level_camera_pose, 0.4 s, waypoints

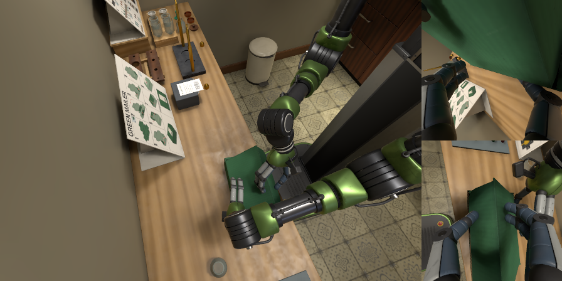R 167 684 195, -23 79 -57, -91 -39 -17, 45, tips 0 -32 146, 12 30 146, -12 30 147. L 53 748 188, 3 62 79, -13 78 -61, 90, tips 0 54 145, 12 -53 147, -12 -53 147. Base. Camera 1619, -3 88 47, 100 4 0
R542671299477579443409461483045t500500500i500500500m500500500 L513687297503562579487578439090t500500500i500500500m500500500 B500500500

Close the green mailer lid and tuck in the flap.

R540679298466573441416449485044t500501499 L513687297503561579487579439090t500501500m500499500
